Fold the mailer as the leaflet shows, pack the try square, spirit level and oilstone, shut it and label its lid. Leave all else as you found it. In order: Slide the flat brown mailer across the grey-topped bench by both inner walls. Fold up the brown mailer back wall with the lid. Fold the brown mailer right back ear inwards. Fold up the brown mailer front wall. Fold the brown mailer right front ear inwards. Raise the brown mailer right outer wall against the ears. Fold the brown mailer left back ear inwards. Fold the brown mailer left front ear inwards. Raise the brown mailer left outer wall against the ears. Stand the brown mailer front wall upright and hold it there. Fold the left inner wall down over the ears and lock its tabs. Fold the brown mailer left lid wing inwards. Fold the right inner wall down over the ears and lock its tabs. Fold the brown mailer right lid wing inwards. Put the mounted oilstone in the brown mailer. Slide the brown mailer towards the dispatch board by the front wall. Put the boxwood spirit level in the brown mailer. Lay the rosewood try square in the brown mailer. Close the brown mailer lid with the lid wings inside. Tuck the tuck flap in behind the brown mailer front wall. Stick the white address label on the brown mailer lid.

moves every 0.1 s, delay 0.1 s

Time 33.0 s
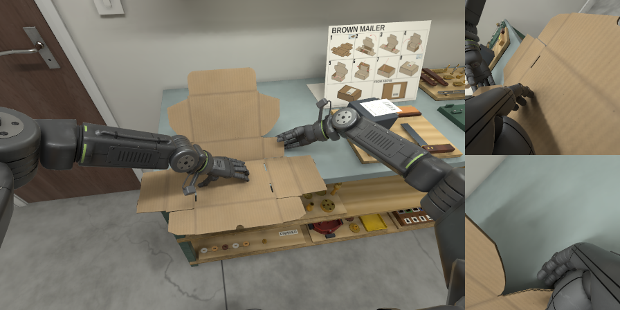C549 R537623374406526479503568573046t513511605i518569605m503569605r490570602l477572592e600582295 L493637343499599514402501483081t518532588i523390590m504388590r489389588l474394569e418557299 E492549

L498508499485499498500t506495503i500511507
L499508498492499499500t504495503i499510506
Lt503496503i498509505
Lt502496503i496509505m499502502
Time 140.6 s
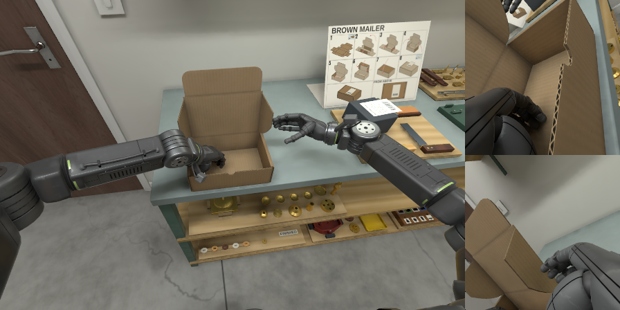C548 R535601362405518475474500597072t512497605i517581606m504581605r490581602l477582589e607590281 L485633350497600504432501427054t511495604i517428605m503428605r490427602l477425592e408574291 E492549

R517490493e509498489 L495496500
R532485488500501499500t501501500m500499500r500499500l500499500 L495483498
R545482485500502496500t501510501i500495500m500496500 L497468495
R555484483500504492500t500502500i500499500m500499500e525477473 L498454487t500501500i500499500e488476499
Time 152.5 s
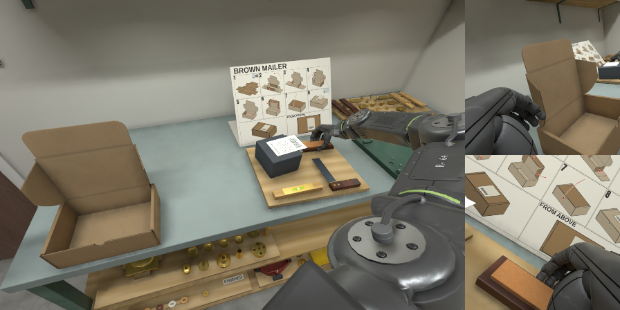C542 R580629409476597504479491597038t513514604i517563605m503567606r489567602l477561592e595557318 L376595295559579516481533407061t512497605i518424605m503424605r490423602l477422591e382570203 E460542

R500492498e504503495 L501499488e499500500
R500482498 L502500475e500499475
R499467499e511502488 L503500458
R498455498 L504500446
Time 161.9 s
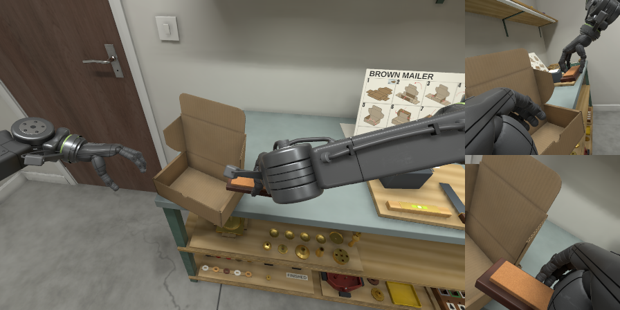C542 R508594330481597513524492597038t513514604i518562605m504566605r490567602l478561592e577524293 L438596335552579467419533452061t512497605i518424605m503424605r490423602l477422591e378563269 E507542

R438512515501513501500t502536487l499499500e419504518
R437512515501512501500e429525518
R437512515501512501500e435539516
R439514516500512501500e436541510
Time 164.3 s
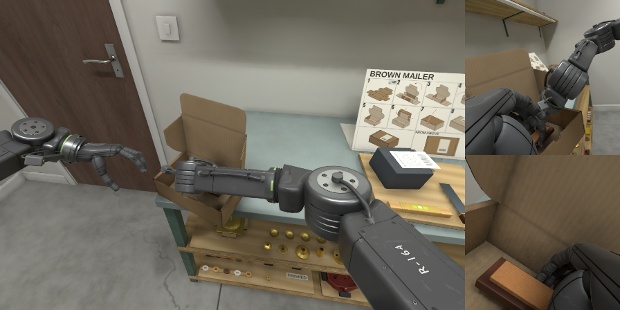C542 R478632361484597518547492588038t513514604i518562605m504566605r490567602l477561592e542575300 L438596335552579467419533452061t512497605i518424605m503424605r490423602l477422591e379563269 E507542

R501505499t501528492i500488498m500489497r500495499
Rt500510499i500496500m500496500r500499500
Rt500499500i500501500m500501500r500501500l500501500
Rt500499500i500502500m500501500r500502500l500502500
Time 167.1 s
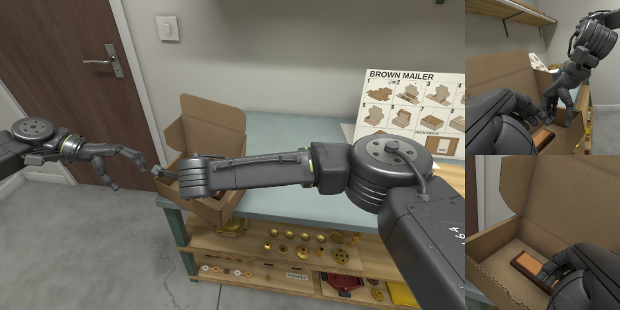C542 R473618338462593503529509595031t513520604i518562605m504565605r490564602l477566592e556560304 L438597335552579467419533452061t512497605i518424605m503424605r490423602l477422591e379563269 E507542

R500531496t501514497i500491499m500494499e496516499
R501526498t500499500i500499500m500499500l500498500e495515499
R501518499m500498500l500499500
hold
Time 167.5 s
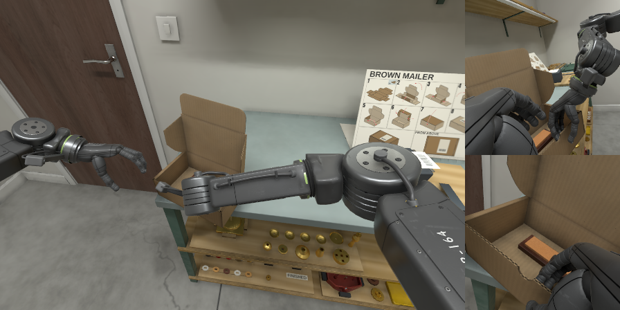C542 R473626337462592502528510595024t513524603i518558605m504562605r490561602l477563592e555564303 L438596335552579467419533452061t512497605i518424605m503424605r490423602l477422591e379563269 E507542

hold
R501500499t500502500i500498500m500498500r500498500
Rt500504500i500496500m500496500r500496500l499497500
Ri500496500r500496500
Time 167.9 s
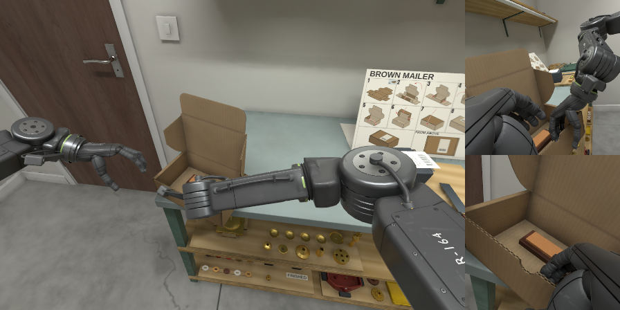C542 R473628337462592502528510595028t513519604i518559605m504560605r490560602l477563592e555564303 L438596335552579467419533452061t512497605i518424605m503424605r490423602l477422591e379563269 E507542

Rt500504500i500496500m499496500r500496500l500497500
Rt500503500i500495500m499496500r500496500l500495500
Rt500503500m500496500r500496500
Rt500503500i500495500m500496500r500496500l500495499
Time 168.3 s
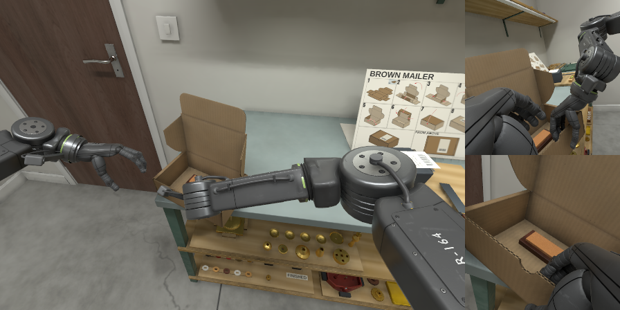C542 R473628337462592502528510595018t513524604i518554605m503555605r490555602l477558592e555564303 L438596335552579467419533452061t512497605i518424605m503424605r490423602l477422591e379563269 E507542

Rt500503500i500495500m500496500r500496500l500494499
Rt500503500i500495500m500496500r500496500l500494500
Rt499504500i500495500m500496500r500496500
Ri500500499m500496500r500496500l500495500
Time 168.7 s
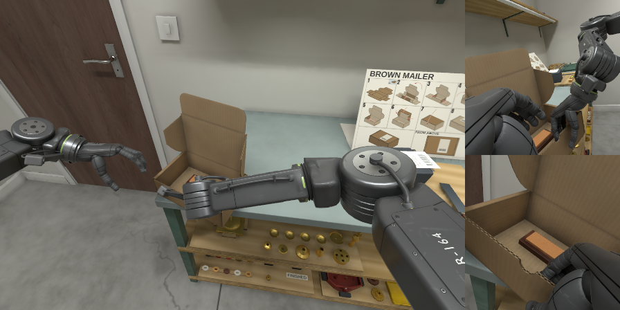C542 R473628337462592502528510595010t513527604i518549606m503550605r490550602l477551592e555564303 L438596335552579467419533452061t512497605i518424605m503424605r490423602l477422591e379563269 E507542

Rt500504500i500501499m500495500r500496500l500494500
Rt500504500m500495500r500495500l500495500
Rt500504500m500495500r500495500
Rt500504500i500501501m500501500
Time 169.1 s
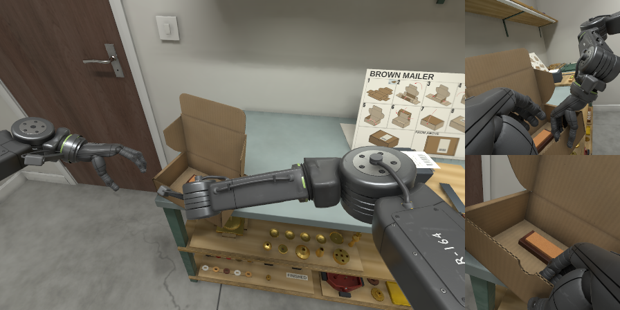C542 R473628337462592502528510595003t513532604i518549605m503545606r490545602l477545592e555564303 L438596335552579467419533452061t512497605i518424605m503424605r490423602l477422591e379563269 E507542

Rt500504500l500499500
Rt501512495i499495498m501495497
Rt503524488i499487495m501491496r500497498
Rt503525486i499487494m501490496r500496498
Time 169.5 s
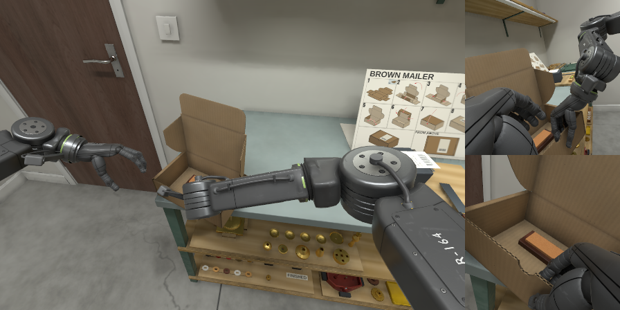C542 R473628337462592502528510595000t513535604i517548605m504545605r490543602l477544592e555564303 L438596335552579467419533452061t512497605i518424605m503424605r490423602l477422591e379563269 E507542

Rt503523488i500490496
Rt503526485i500489495m500490495r501496498
Rt504529482i500487494m500489494r501495498
Rt504530481
hold
Rm499488494
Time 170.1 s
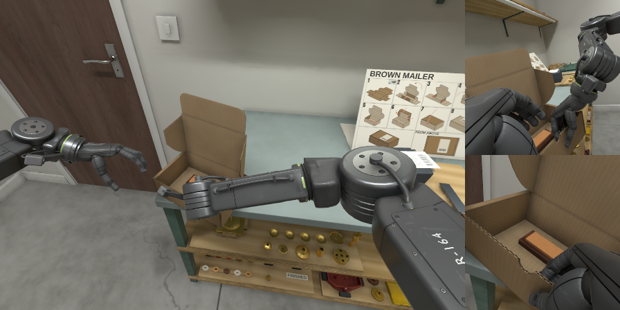C542 R473628337462592502528509595000t515536603i519547604m505545605r489542602l477544592e555564303 L438596335552579467419533452061t512497605i518424605m503424605r490423602l477422591e379563269 E507542

hold
hold
R509499500499498501500
R518498501499495501500
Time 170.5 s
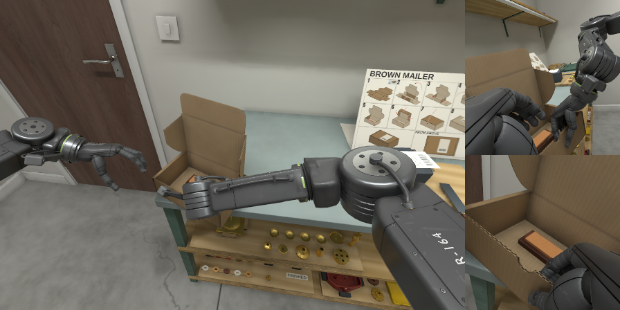C542 R473628337462592502528509595000t515536603i519546604m507545606r489541602l477544592e556564303 L438596335552579467419533452061t512497605i518424605m503424605r490423602l477422591e379563269 E507542

R526498503500494500500t501530482m497487493
R528498503500493500500
R528499503500493500500e527494497
R527499503500493501500e528492496
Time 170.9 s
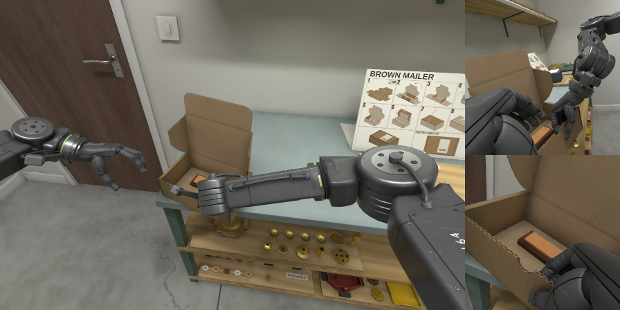C542 R480627338462592499521510597000t515536604i519546604m505544605r489541602l477544592e565563302 L438596335552579467419533452061t512497605i518424605m503424605r490423602l477422591e379563269 E507542

R527499503500493500500r501495498e527494495
R527500503500493500500e527496494
R528500504500493500500e524496494
R528500504499493500500
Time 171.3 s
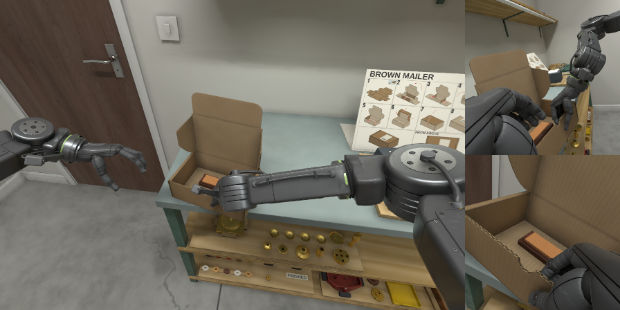C542 R490628340462592496512509599000t515536604i519546604m505544605r489541602l477544592e575561301 L438596335552579467419533451061t512497605i518424605m503424605r490423602l477422591e379563269 E507542

R528499504499493500500
R527499504500494500500
R527499504500494500500
R527499504500493500500
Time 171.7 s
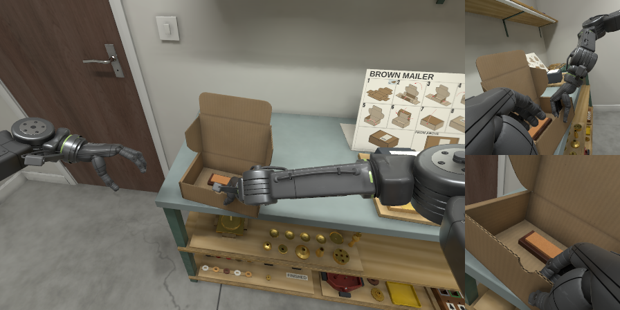C542 R499628342463592493504510599000t515536604i519546604m505544605r489541602l477544592e583559298 L438596335552579467419533452061t512497605i518424605m503424605r490423602l477422591e379563269 E507542

R527499504500493500500e521491491
R527499504500493501500t501529482m499487492
R527500504500494500500
R525500504500494500500
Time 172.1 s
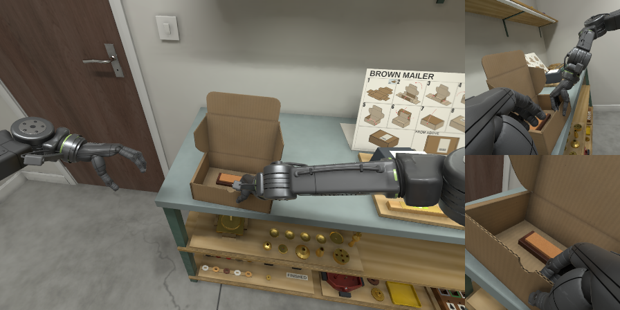C542 R507627343463592490496509599000t515535604i519546604m505544605r489541602l477544592e590556295 L438596335552579467419533451061t512497605i518424605m503424605r490423602l477422591e378563269 E507542

R517500502
R509500501
hold
hold
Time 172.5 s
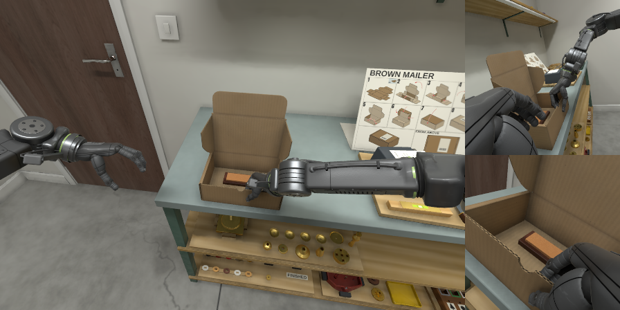C542 R512627344464592488492509599000t514535604i519546604m505544605r489541602l477544592e592555293 L438595335552579467419533452061t512497605i518424605m503424605r490423602l477422591e378563269 E507542

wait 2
R501499499t499516493i498494498m499493497r501498499
R501498499t499500500i500499500m500499500r500499500
R501497499t500499500i500501500m500501500r500501500l500501500
R501494498t500499500i501502500m501502500r500502500l500502500
R501482498t500499499m501503499r500503500l500503500
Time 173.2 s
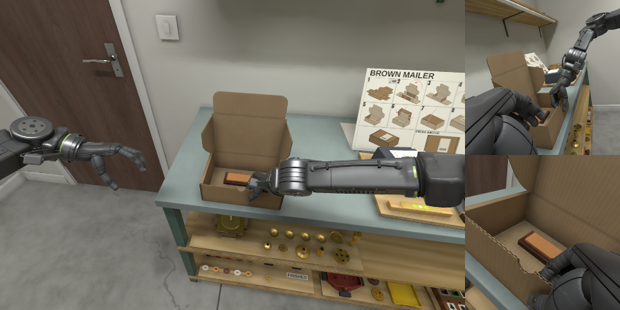C542 R513626344464592488492510599002t514533604i519549604m505546606r489543602l477545592e593555293 L438595335552579467419533452061t512497605i518424605m503424605r490423602l477422591e378563269 E507542

R503468497t500498500i501503500m501503500r500503500l500504500e505477496
R509457497t499490500i500509500m500510500r500512500l500509500e508469493
R518455496t499485500i499515500m499514500r500515500l500514500
R536464496499501499500t499485500i499515501m498515500r500518500l500516500
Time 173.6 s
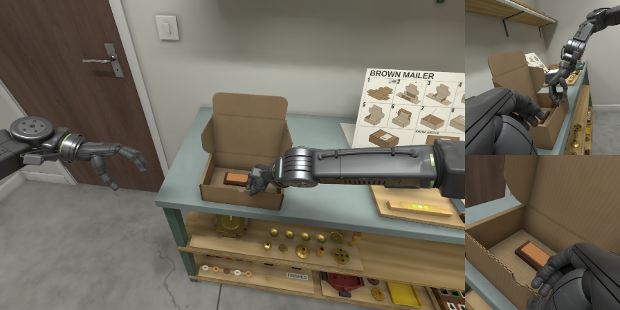C542 R515615344464592488492509599019t514524604i520557605m505555605r489553602l477554592e596547291 L438596335552579467419533452061t512497605i518424605m503424605r490423602l477422591e378563269 E507542

R552475496499502499500i498509501l499512500
R563484496499502498500i499502500r500507500l500507500e537489466
R567488497500503498500i499499500e536493464
R567490497e533495463
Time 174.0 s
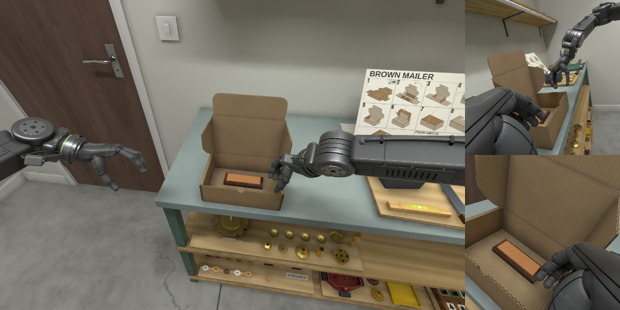C542 R537608343465593489495510599038t513515604i518565605m504565605r489565602l477566592e608542280 L438596335552579467419533452061t512497605i518424605m503424605r490423602l477422591e378563269 E507542

R566491498500503498500t500499500e530498463
R567492499500503497500e527502464
R567492500500503497500e523503466
R568494501500503497500e521505467
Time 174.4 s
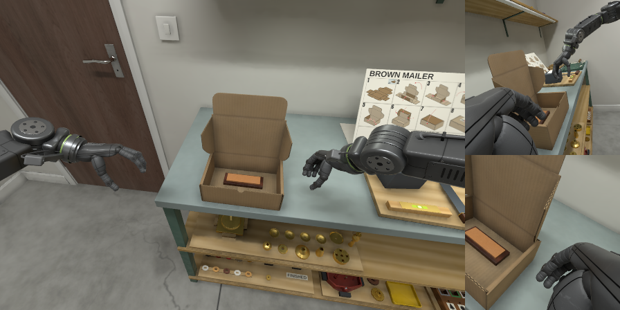C542 R556605343467594490498510600038t513514604i518564605m504565605r489565602l477566592e618542267 L438596335552579467419533452061t512497605i518424605m503424605r490423602l477422591e378563269 E507542

R567495503500503497500e517506471
R567496504500504497500e513508477
R567497504500504497500e511506478
R567498502500504497500e509506481
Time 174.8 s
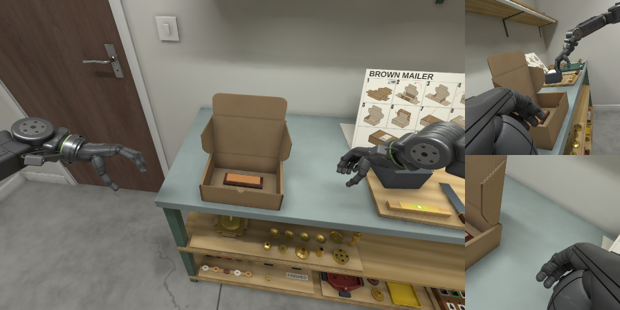C542 R582604345469595492503510599038t513514604i518564605m504565605r489565602l477566592e623545258 L438596335552579467419533451061t512497605i518424605m503424605r490423602l477422591e378563269 E507542

R567499499500504497500t500498501i500502500m500502500r500502500l500502500
R567500495500504496500
R567500492500504496500t500497500i500503500m500503500r500503500l500503500
R566501488501504496500
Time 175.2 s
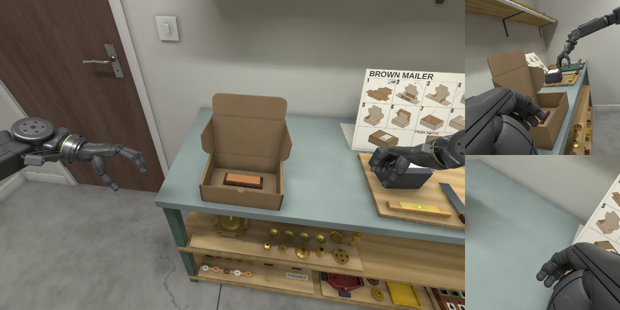C542 R602604344472596493508510599042t513512605i518566605m504567605r489567602l477569592e626547251 L438596335552579467419533452061t512497605i518424605m503424605r490423602l477422591e378563269 E507542

R565502485501504497500t500498500i500502500r500502500l500502500
R564506483500504497500m500501500
R561509484500504497500i500501500e503506490
R551513487e501502496
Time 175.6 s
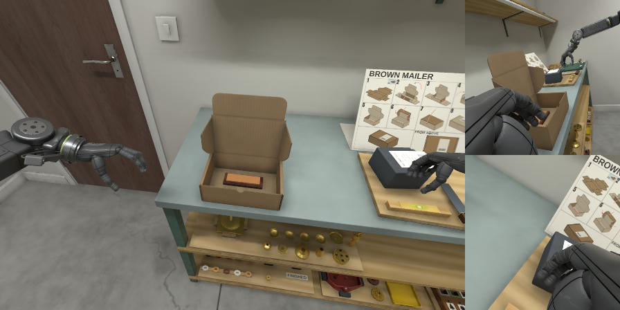C542 R624606339475597494513509599046t513510605i518568605m504568605r489569602l477571592e628551245 L438596335552579467419533452061t512497605i518424605m503424605r490423602l477422591e378563269 E507542

R538514491e500502501
R522511495e500504504
Re500504503
R502501499
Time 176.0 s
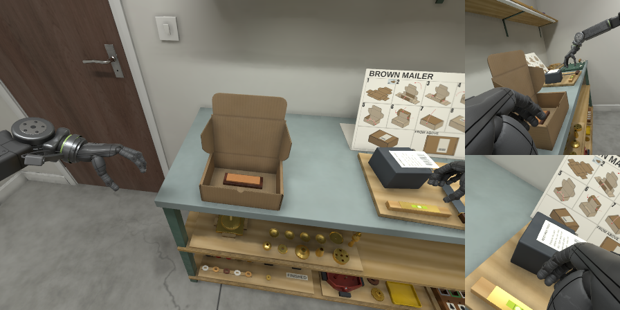C542 R634610337476597495514509599046t513510605i518568605m504569605r489569602l477571592e628552245 L438596335552579467419533452061t512497605i518424605m503424605r490423602l477422591e378563269 E507542

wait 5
R499499499
hold
hold
hold
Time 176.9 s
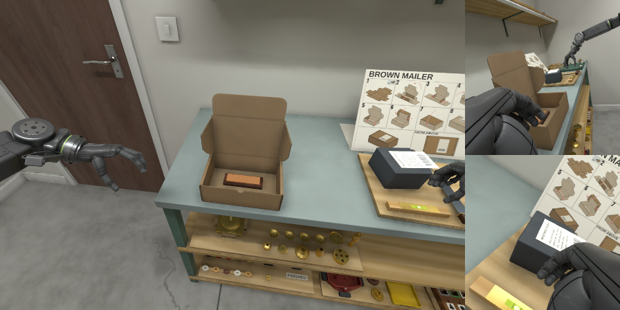C542 R634610337476597495514509599046t513510605i518568605m504569605r489569602l477571592e628552245 L438596335552579467419533452061t512497605i518424605m503424605r490423602l477422591e378563269 E507542

R496511500
R494522501500499500500
R494534501
R496538500
R498536499
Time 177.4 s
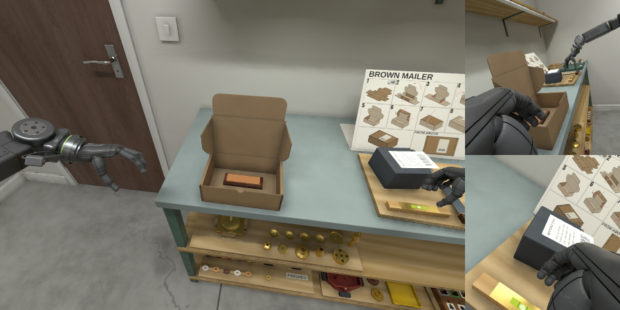C542 R633618338476597494513509599046t513510605i518568605m504569605r489569602l477571592e628555247 L438596335552579467419533452061t512497605i518424605m503424605r490423602l477422591e378563269 E507542

R499530499
R499524499
R500519499
R500512499
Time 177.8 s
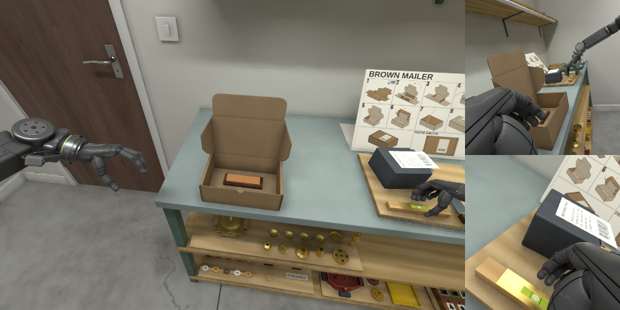C542 R632628338476597494513509599046t513510605i518568605m504569605r489569602l477571592e627558249 L438596335552579467419533452061t512497605i518424605m503424605r490423602l477422591e378563269 E507542

R500505499
hold
Rt500503500i500497500m500497500r500497500l500499500
Rt500508500i500492500m500491500r500491500l500493500
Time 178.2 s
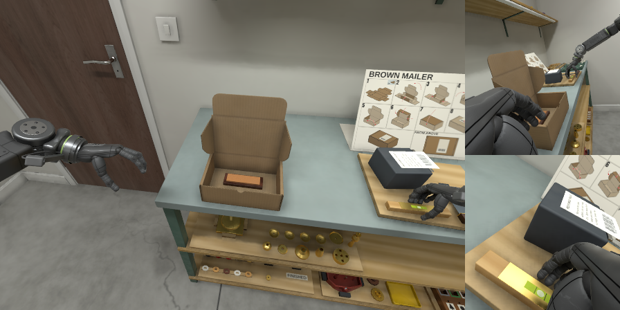C542 R633631338476597495513508599045t513510605i518568605m504568605r489569602l477570592e627558250 L438596335552579467419533452061t512497605i518424605m503424605r490423602l477422591e378563269 E507542

Rt500512500i500488500m500488500r500488500l500490500
Rt500512500i500488500m500488500r500488500l500490500
Rt500510500i500495500m500495500r500495500l500490500
Rt500504500i500495500m500495500r500495500l500496500
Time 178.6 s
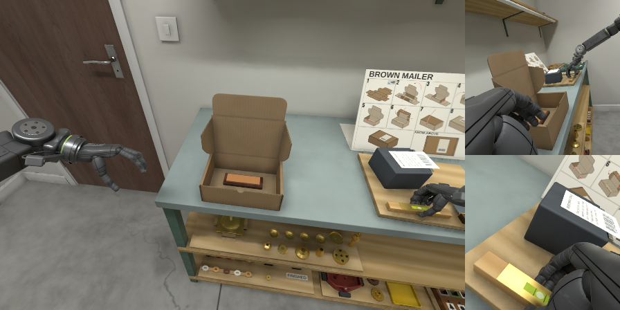C542 R632631338476597495513509599022t513522605i518556606m504556606r489556602l477557592e627558250 L438596335552579467419533452061t512497605i518424605m503424605r490423602l477422591e378563269 E507542

Rt500507498i500496499m500498499r500494500l500494499
Rt502520492i499488496m500494497
Rt503532485i499483493m500492496r501496499
Rt503531486i499484494r501495498
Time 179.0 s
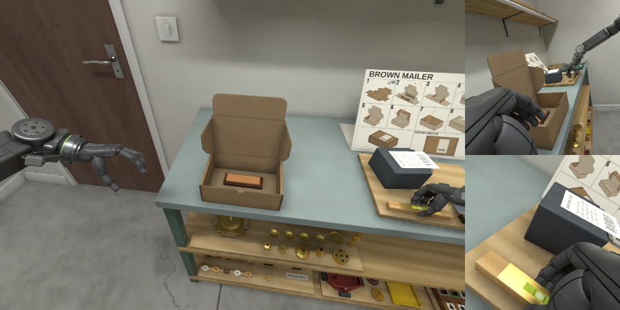C542 R633631338476597495513509599018t514524604i517555605m504555605r489553603l477553591e627558250 L438596335552579467419533452061t512497605i518424605m503424605r490423602l477422591e378563269 E507542

Rt503532485i500481493m500491497r501494498
Ri500480492m500491496
Rt501531485r500495498
Rt500529487i498482493m500492497
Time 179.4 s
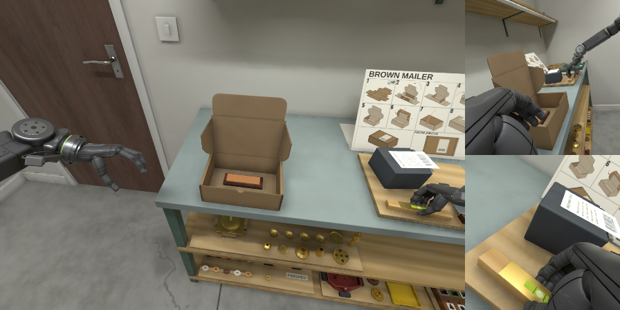C542 R632631338476597495513509599018t515524604i519555605m503554605r490553602l477553591e627558250 L438596335552579467419533452061t512497605i518424605m503424605r490423602l477422591e378563269 E507542

Rt500527488i498483494m500493497
Rt500526489i499484494r501496499
Rt500525490
R500494499t499524491i501485495m501494498e500494501
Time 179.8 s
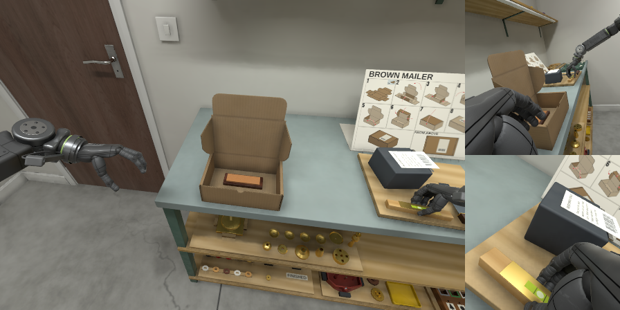C542 R632631338476597495513509599018t514524604i517555605m503554605r490553602l477553591e627558250 L438596335552579467419533452061t512497605i518424605m503424605r490423602l477422591e378563269 E507542

R500485499t499523491i500485495
R499472499
R499460499t499523491i499486495
R497450499
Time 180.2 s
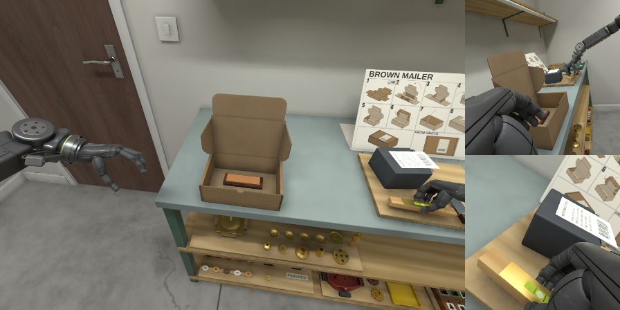C542 R632623338476597495513509599019t514524604i517555605m504555605r490553603l477553591e627555248 L438596335552579467419533452061t512497605i518424605m503424605r490423602l477422591e378563269 E507542

R494443500t499524490i500485495
R482449502
R463464506
R447481509e498490504
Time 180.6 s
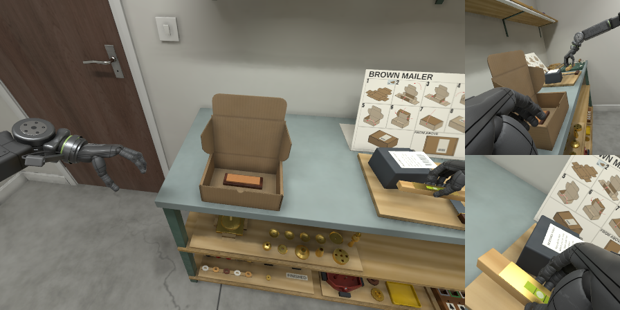C542 R627607339476597495513509599019t514524604i518555605m504555605r490553603l477553591e628551245 L438596335552579467419533452061t512497605i518424605m503424605r490423602l477422591e378563269 E507542

R437492510e496488512
R434497510t499525490r500495498
R434499507
R434499505
